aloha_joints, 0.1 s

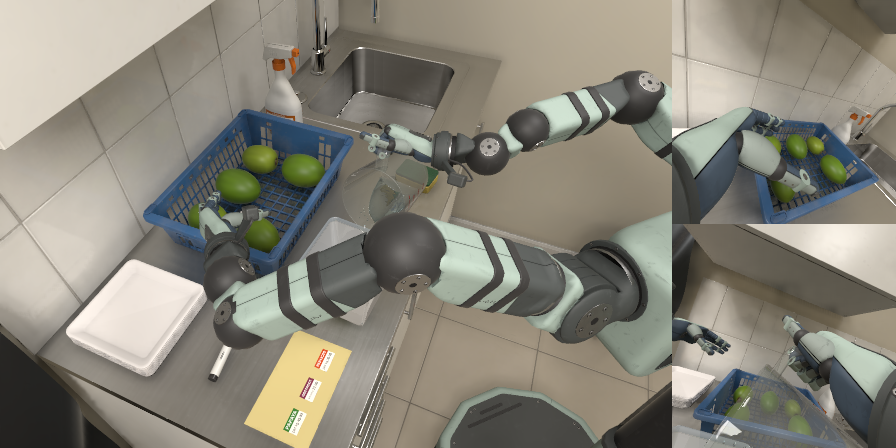R joints 112 -19 90 80 21 38 -28, 408 381 304, 18 79 -59, 70 32 64, 0, tips 54 80 67, 19 36 51, 4 37 47, -10 37 45. L joints 165 51 -68 73 -74 -11 42, 435 602 261, 66 -67 -34, -71 -71 2, 81, tips 12 10 103, 18 -88 105, 3 -89 106, -11 -90 102. Torso joints 749. Camera -156 652 842, 62 -24 -74, -37 -93 -1
[2.884, 0.891, -1.194, 1.277, -1.285, -0.189, 0.733, 1.00, 0.012, 0.010, 0.103, 0.018, -0.088, 0.105, 0.003, -0.089, 0.106, -0.011, -0.090, 0.102, 1.951, -0.332, 1.571, 1.394, 0.367, 0.660, -0.495, 0.00, 0.054, 0.080, 0.067, 0.019, 0.036, 0.051, 0.004, 0.037, 0.047, -0.010, 0.037, 0.045, 0.749]

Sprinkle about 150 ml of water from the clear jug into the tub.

[2.885, 0.891, -1.195, 1.278, -1.285, -0.188, 0.732, 1.00, 0.012, 0.010, 0.104, 0.018, -0.090, 0.105, 0.003, -0.089, 0.106, -0.010, -0.090, 0.102, 1.953, -0.332, 1.575, 1.394, 0.375, 0.658, -0.494, 0.00, 0.054, 0.081, 0.067, 0.019, 0.036, 0.050, 0.004, 0.039, 0.045, -0.010, 0.038, 0.043, 0.749]
